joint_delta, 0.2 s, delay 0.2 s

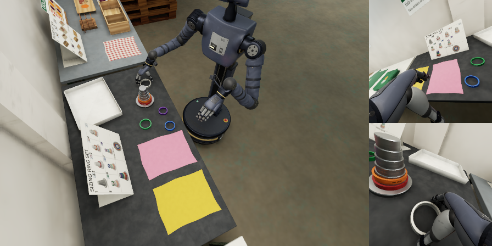R joints -19 32 15 108 34 -53 27, 439 -410 17, 15 26 -95, 91 -41 3, 96, tips 15 -12 123, 21 105 125, 4 105 125, -12 106 121, -27 101 104. L joints 22 27 -10 130 27 -95 31, 509 200 243, 17 -17 -97, -98 0 -17, 96, tips 15 12 123, 21 -106 124, 4 -106 125, -13 -107 122, -28 -104 102. Torso joints 753. Base. Camera 1117 493 1159, -44 -31 -85, -64 77 5

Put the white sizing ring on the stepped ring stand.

R500499500499499502499488t500510501i500488501m500487500r500487500l500495502 B500500500
